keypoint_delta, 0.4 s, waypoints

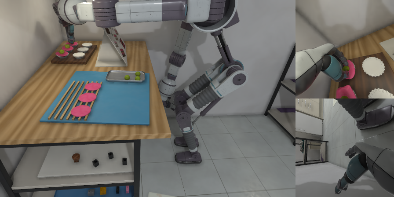R 403 1074 1569, 83 -1 56, 44 62 -65, 119, tips 21 -14 152, 30 130 154, 6 130 155. L -514 417 1367, 0 100 0, 38 0 -93, 18, tips 22 -39 153, 34 -77 155, 9 -77 154. Base. Camera 1306, 2 54 84, 100 -3 0

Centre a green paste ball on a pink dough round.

R500500500500500500500500500t500500500i500500500m500500500 L501497502497501503501501495t500498500i500502500m500501500 B500500500
